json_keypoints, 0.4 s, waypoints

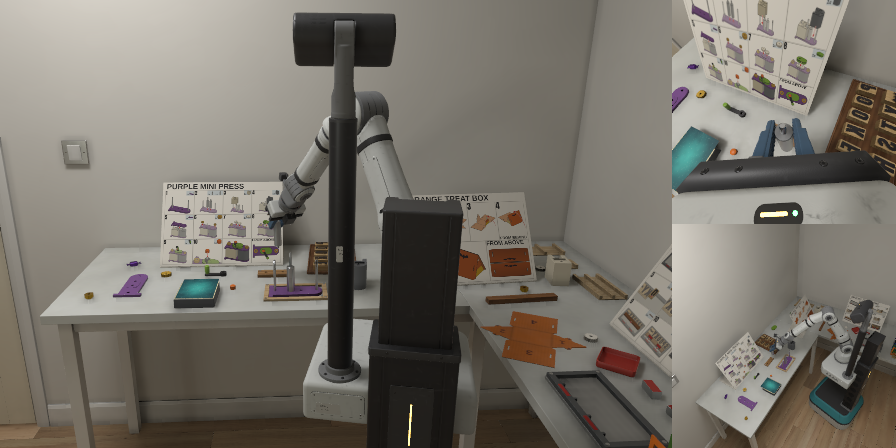R 543 446 187, 54 47 -70, 65 -76 -1, 23. Base. Camera -1060 16 711, 94 14 -30, 15 -99 1
{"arm": {"points": [478.3, 389.5, 271.1, 528.6, 462.2, 187.1, 556.8, 429.5, 186.8]}, "base": [0.0, 0.0, 0.000]}

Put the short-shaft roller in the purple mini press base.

{"arm": {"points": [475.3, 318.9, 303.5, 502.8, 407.0, 226.2, 521.5, 398.8, 226.2]}}
